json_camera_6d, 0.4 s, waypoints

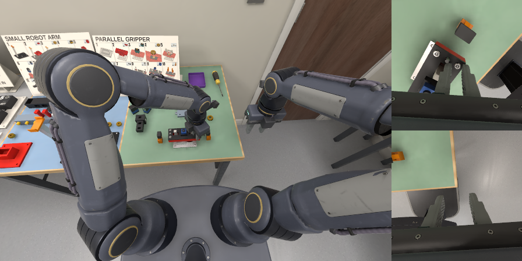R 222 -3 589, 0 53 85, 100 -6 4, 40. L 4 20 687, 0 52 85, 54 72 -44, 16. Base. Head -4 58. Camera 670, 0 -53 -85
{"right": {"position": [0.222, -0.003, 0.589], "rotation": [-0.075, -0.847, 0.526, 0.997, -0.063, 0.042], "gripper": 0.040}, "left": {"position": [0.004, 0.020, 0.687], "rotation": [0.845, -0.456, 0.281, 0.535, 0.719, -0.443], "gripper": 0.016}, "base": [0.000, 0.000, 0.000], "head": [-0.071, 1.014]}

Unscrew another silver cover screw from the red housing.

{"right": {"position": [0.222, -0.003, 0.589], "rotation": [-0.076, -0.847, 0.527, 0.997, -0.063, 0.041], "gripper": 0.040}, "left": {"position": [0.004, 0.020, 0.687], "rotation": [0.844, -0.457, 0.282, 0.537, 0.718, -0.443], "gripper": 0.006}, "base": [0.000, 0.000, 0.000], "head": [-0.072, 1.013]}
